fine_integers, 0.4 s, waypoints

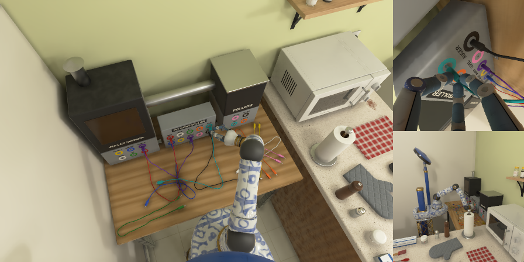R 628 -115 122, 75 59 -29, -65 71 -27, 10, tips 0 -17 146, 7 7 152, -10 5 149. Base. Camera 9 180 1335, 47 -15 -87, -32 -95 -1
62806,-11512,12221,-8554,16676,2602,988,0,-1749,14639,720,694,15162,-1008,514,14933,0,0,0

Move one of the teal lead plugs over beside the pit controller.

63080,-11347,12197,-8536,16674,2582,0,0,-1741,14640,-345,18,14621,-155,453,14612,0,0,0
